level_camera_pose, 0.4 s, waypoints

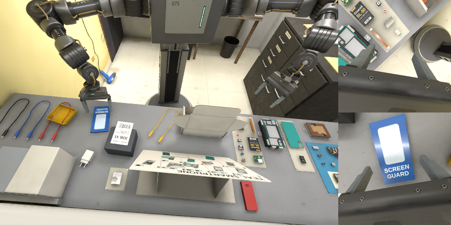R -316 686 455, 4 94 -35, -99 0 -12, 108. L 509 553 471, -30 94 -18, -52 0 85, 84. Base. Camera 1584, 6 83 55, 100 -7 0
R421672364504594465401500488108 L627638368470594482448500585084 B500500500

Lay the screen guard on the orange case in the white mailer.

R421679362
